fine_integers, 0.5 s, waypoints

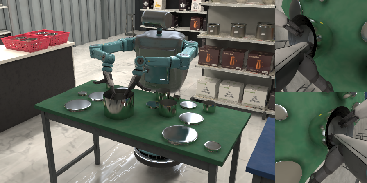R 620 -219 121, 33 -56 -76, 22 83 -52, 96, tips 15 -37 106, 21 129 107, 4 129 108. L 619 40 121, 33 56 -76, -22 83 52, 96, tips 15 37 106, 21 -129 107, 4 -130 108. Base. Camera 2167 641 803, -87 -34 -36, -36 93 -1
61961,-21872,12115,1560,26277,-8061,9600,1539,-3666,10620,2117,12861,10728,384,12934,10843,61898,4044,12112,-1587,26276,8101,9600,1509,3665,10621,2092,-12916,10743,420,-12988,10822,0,0,0

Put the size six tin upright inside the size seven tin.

61913,-21548,11431,1674,26238,-8241,9600,1529,-3686,10601,2123,12633,10880,385,12236,11150,61926,3628,11415,-1689,26245,8285,9600,1503,3685,10602,2041,-12581,10962,419,-12380,11119,-6,2,0
